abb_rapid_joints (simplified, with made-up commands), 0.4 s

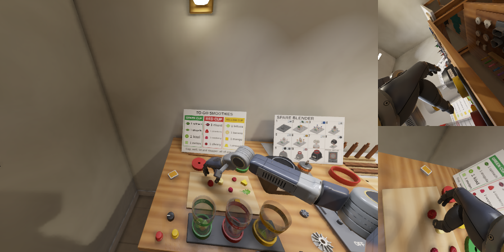R joints 36 79 -92 86 75 -51 7, 553 -65 76, 0 0 -100, 71 71 0, 45, tips 14 17 124, 24 77 126, 6 78 125, -10 40 66, -21 39 60. L joints -51 22 -53 83 -61 -69 -4, 280 -256 66, 98 1 -18, -1 100 0, 96, tips 15 12 123, 21 -106 124, 4 -106 125, -13 -107 122, -27 -102 104. Torso joints 608. Base. Camera 123 7 614, 86 8 -50, 9 -100 0
T_ROB_R: MoveAbsJ [36.0,79.4,-91.7,86.4,75.1,-50.9,7.3], v10, fine, tool0;
T_ROB_R: g_MoveTo 45.2;
T_ROB_R: Set_thumb [14.4,17.0,124.5];
T_ROB_R: Set_index [23.7,76.9,125.6];
T_ROB_R: Set_middle [6.5,77.5,125.2];
T_ROB_R: Set_ring [-9.9,40.2,65.8];
T_ROB_R: Set_little [-21.4,39.2,59.7];
T_ROB_L: MoveAbsJ [-51.2,21.9,-53.2,83.3,-61.2,-68.9,-4.2], v10, fine, tool0;
T_ROB_L: g_MoveTo 96.0;
T_ROB_L: Set_thumb [14.6,12.0,123.0];
T_ROB_L: Set_index [21.1,-105.8,124.2];
T_ROB_L: Set_middle [4.2,-106.3,125.4];
T_ROB_L: Set_ring [-12.7,-106.5,121.8];
T_ROB_L: Set_little [-27.5,-101.5,103.8];
Set_torso [607.6];
Set_base [0.0,0.0,0.0];

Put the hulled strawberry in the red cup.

T_ROB_R: MoveAbsJ [35.7,74.8,-95.5,83.8,71.5,-46.3,6.3], v150, fine, tool0;
T_ROB_R: g_MoveTo 18.0;
T_ROB_R: Set_thumb [15.2,31.8,124.5];
T_ROB_R: Set_index [23.7,61.5,125.7];
T_ROB_R: Set_middle [6.5,63.1,125.2];
T_ROB_R: Set_ring [-9.9,40.1,65.8];
T_ROB_R: Set_little [-21.5,39.3,59.5];
T_ROB_L: MoveAbsJ [-51.2,21.9,-53.2,83.2,-61.3,-68.9,-4.1], v10, fine, tool0;
T_ROB_L: Set_thumb [14.7,11.7,123.3];
T_ROB_L: Set_index [20.7,-105.6,124.0];
T_ROB_L: Set_middle [4.2,-106.2,125.3];
T_ROB_L: Set_ring [-12.8,-106.6,121.7];
T_ROB_L: Set_little [-28.1,-104.5,101.9];
